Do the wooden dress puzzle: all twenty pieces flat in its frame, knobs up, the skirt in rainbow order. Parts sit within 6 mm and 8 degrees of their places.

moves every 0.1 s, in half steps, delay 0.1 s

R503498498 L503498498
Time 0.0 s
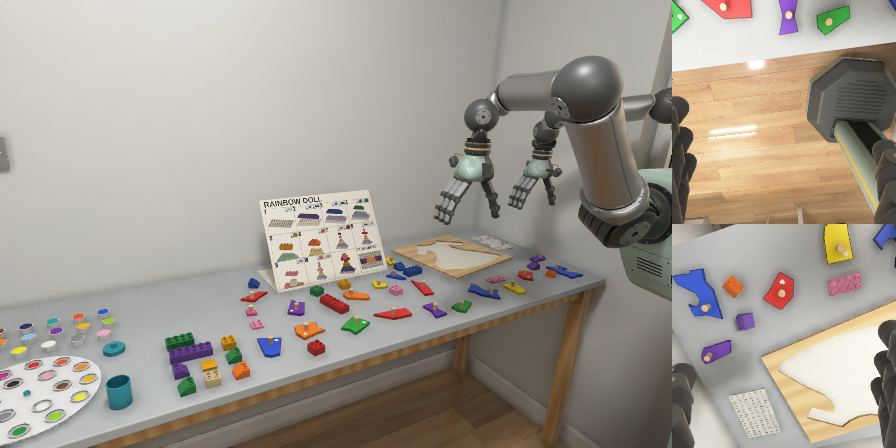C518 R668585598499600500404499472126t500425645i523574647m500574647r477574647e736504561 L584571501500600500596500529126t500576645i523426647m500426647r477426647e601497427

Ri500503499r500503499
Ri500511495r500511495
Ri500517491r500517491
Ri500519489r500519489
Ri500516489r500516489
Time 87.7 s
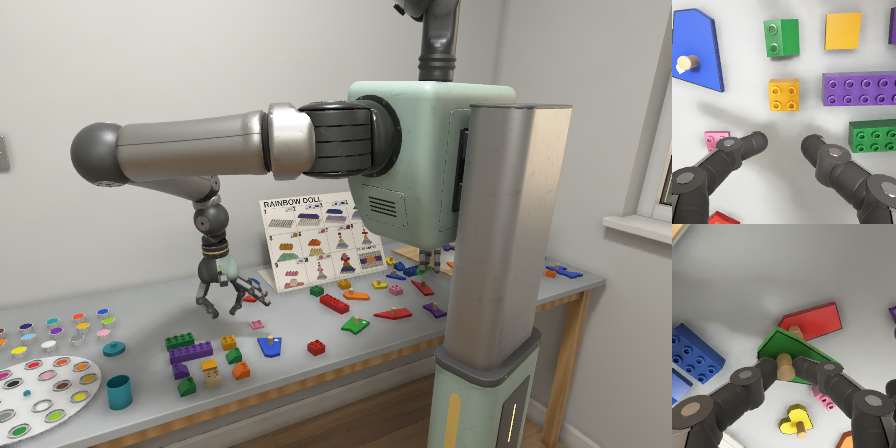C518 R577630573498600493491493401008t500487645i523582643m500513646r477583643e640522561 L437629480506600502405506468024t500522645i523398629m500480647r477397629e414526414

R552500559500572500500
R554500558500570500500e521504477
R555500560500572500500e518506479
R555498560502572499500e511506488
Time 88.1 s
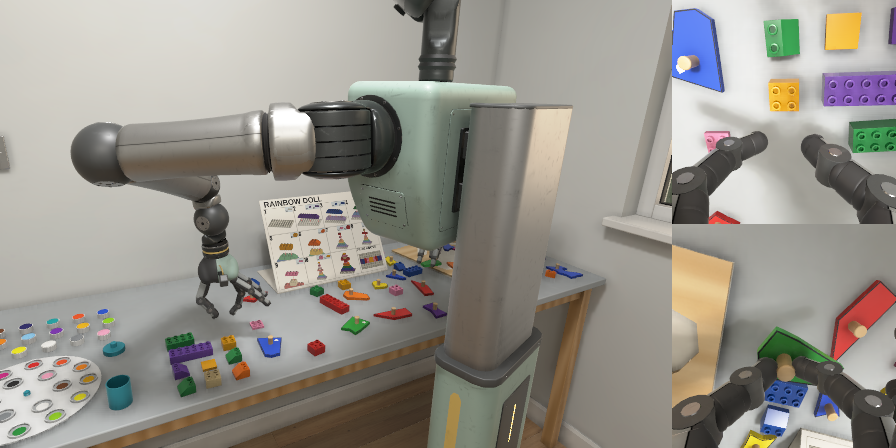C518 R588631586495600495441493420008t500487645i523582643m500513646r477583643e647522555 L437629480506600502405506468024t500522645i523398629m500480647r477397629e414527414

R557498563502570499500e506502494
R558500565500570500500e502504496
R561500570502572499500
R565498572502570499500
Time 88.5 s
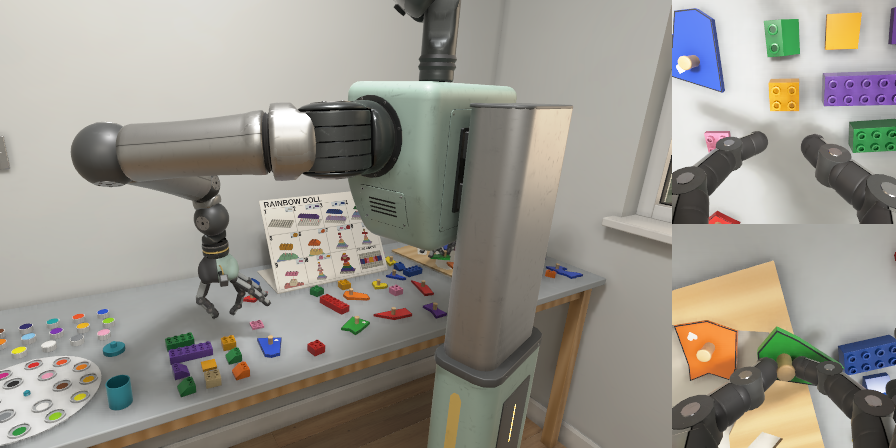C518 R601631601493600498408493462008t500487645i523582643m500513646r477583643e649523553 L437629480506600502405506468024t500522645i523398629m500480647r477397629e414526414

R567498576500570500500
R573500581500570500500
R576504585501568497500
R573512581501560497500
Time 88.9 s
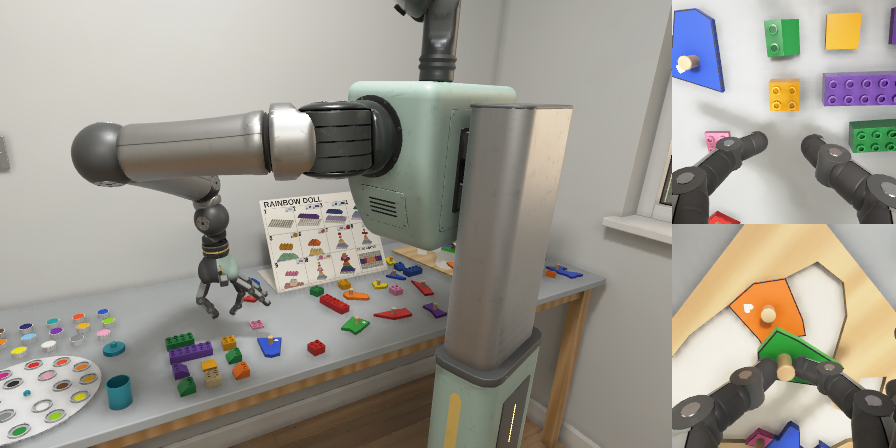C518 R616631618493600502401492515008t500487645i523582643m500513646r477583643e646522556 L437629480506600502405506468024t500522645i523398629m500480647r477397629e414526414

R563520569502548499500
R538530540502528499500
R515538512502510499500
R503530498502502499500
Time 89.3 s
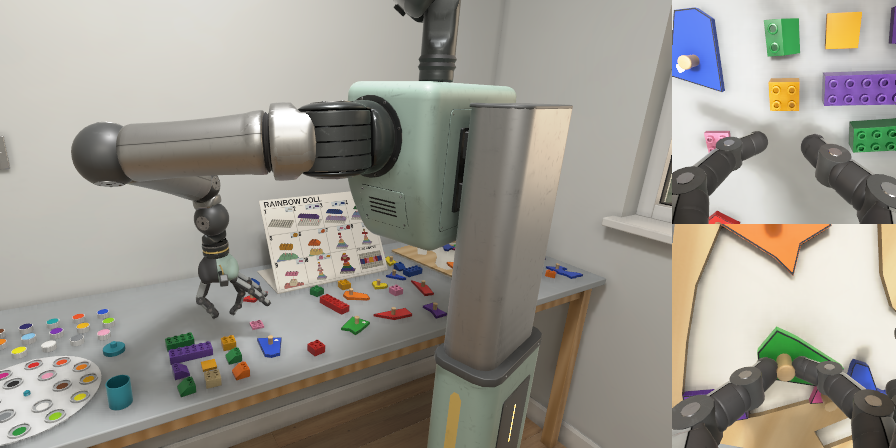C518 R629636632494600504413493548008t500487645i523582643m500513646r477583643e636523565 L437629481506600502405506468024t500522645i523398629m500480647r477397629e414526414

R500514496
hold
R501498497
hold
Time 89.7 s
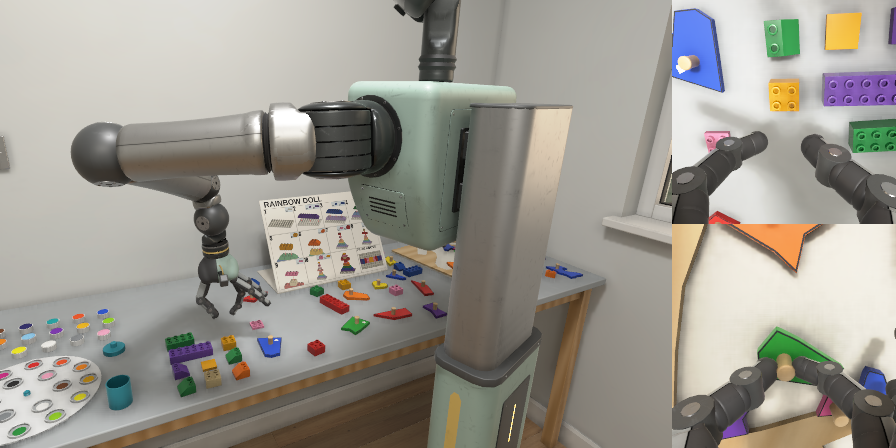C518 R629640632495600504413493549008t500487645i523582643m500513646r477583643e634524566 L437629480506600502405506468024t500522645i523398629m500480647r477397629e414526414

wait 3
R498496497
R497496495
hold
R500496496
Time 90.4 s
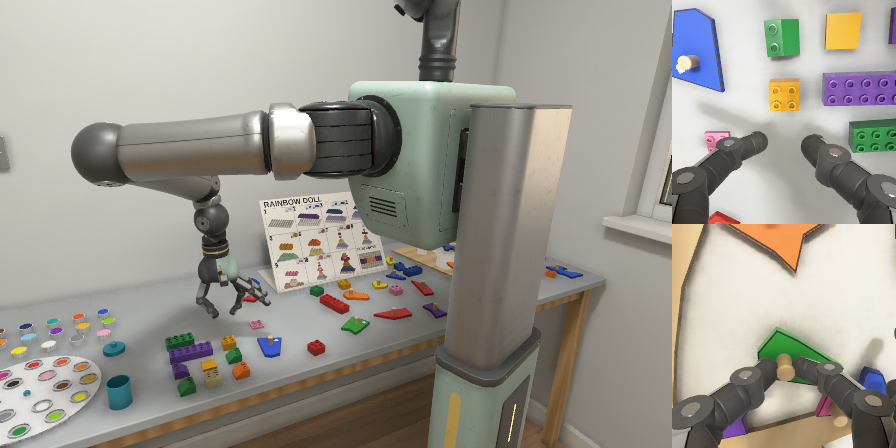C518 R629640632495600504413493549008t500487645i523582643m500513646r477583643e634524566 L437629480506600502405506468024t500522645i523398629m500480647r477397629e414526414

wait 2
R501498497
R502500499503502501500
R502504499
R502506499502500499500
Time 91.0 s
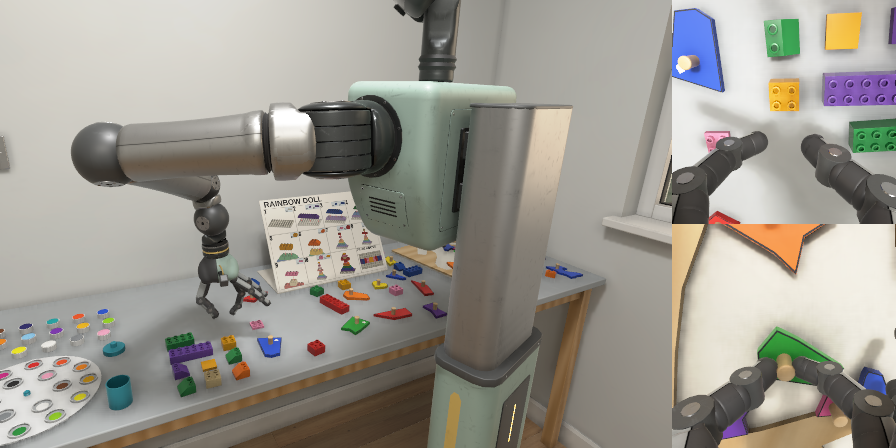C518 R629640632495600505413493549008t500487645i523582643m500513646r477583643e635524566 L437629480506600502405506468024t500522645i523398629m500480647r477397629e414526414

R501506497
R501504497
R501504497
R499504498
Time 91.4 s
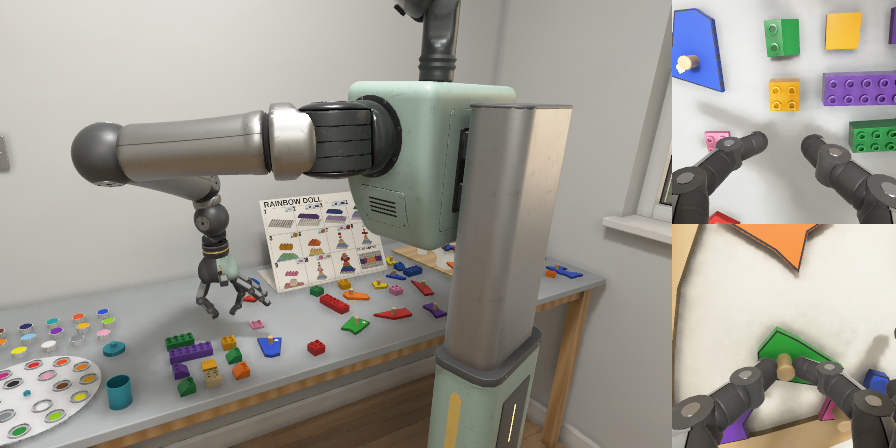C518 R629642632495600506413493549008t500487645i523582643m500513646r477583643e634525566 L437629480506600502405506468024t500522645i523398629m500480647r477397629e414526414

R499502498
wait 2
Rt500503499m500494498r500499500
Rt500501499m500498499
Rt500499500m500501500r500501500
Rr500501500
Rt500499500m500501500
